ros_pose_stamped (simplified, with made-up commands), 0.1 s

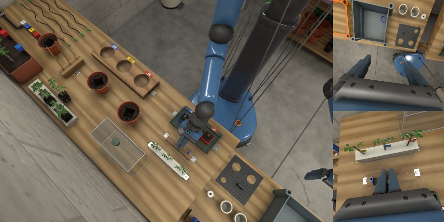R 581 -153 849, 57 -15 -81, -26 -97 0, 9. L 530 353 1032, 2 -1 -100, -27 -96 0, 94. Base. Camera 801 -111 1790, -34 -17 -93, -46 89 0
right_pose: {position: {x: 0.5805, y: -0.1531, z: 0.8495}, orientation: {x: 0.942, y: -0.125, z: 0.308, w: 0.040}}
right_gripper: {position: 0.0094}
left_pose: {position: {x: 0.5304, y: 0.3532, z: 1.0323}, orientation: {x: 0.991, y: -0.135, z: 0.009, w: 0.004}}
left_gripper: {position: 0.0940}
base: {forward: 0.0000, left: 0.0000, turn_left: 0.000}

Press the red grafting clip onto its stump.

right_pose: {position: {x: 0.5680, y: -0.1394, z: 0.8801}, orientation: {x: 0.942, y: -0.125, z: 0.308, w: 0.041}}
right_gripper: {position: 0.0054}
left_pose: {position: {x: 0.5300, y: 0.3534, z: 1.0325}, orientation: {x: 0.991, y: -0.135, z: 0.010, w: 0.004}}
base: {forward: 0.0001, left: 0.0000, turn_left: 0.000}
